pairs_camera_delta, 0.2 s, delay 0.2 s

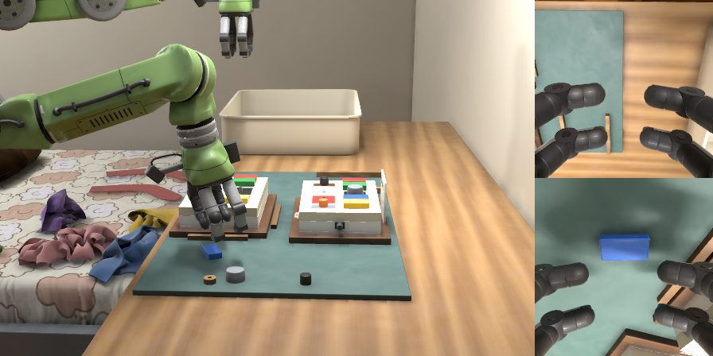R -69 83 1141, 21 92 33, -34 -25 91, 47, tips 18 -32 131, 18 31 131, -18 31 130, -18 -31 130. L -63 -256 1565, 2 96 27, 10 -27 96, 26, tips 18 21 131, 18 -21 131, -18 -20 130, -18 21 131. Base. Camera 430, -2 -96 -27

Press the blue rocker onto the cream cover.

R: position x=+0 y=+9 z=+3 rotation rx=-0.2 ry=+0.0 rz=+0.0 grip=-1 thumb thumb_x=+0 thumb_y=+0 thumb_z=+0 index index_x=+0 index_y=+0 index_z=+0 middle middle_x=+0 middle_y=+0 middle_z=+0 ring ring_x=+0 ring_y=+0 ring_z=+0 | L: position x=+0 y=+0 z=+0 rotation rx=-0.1 ry=-0.1 rz=-0.1 grip=+1 index index_x=+0 index_y=+0 index_z=+0 middle middle_x=+0 middle_y=+0 middle_z=+0 ring ring_x=+0 ring_y=+0 ring_z=+0 | base forward=+0 left=+0 turn_left=+0.0
